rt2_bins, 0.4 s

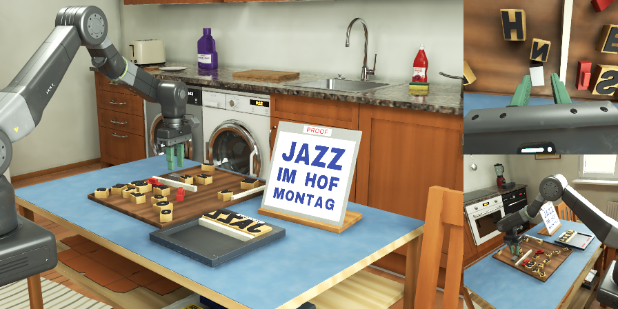R 705 112 60, 0 0 -100, -99 -17 0, 33. Base. Camera -381 -1232 530, 68 69 -25, 71 -71 -1

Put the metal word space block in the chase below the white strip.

0 131 134 127 127 129 129 178 128 128 128
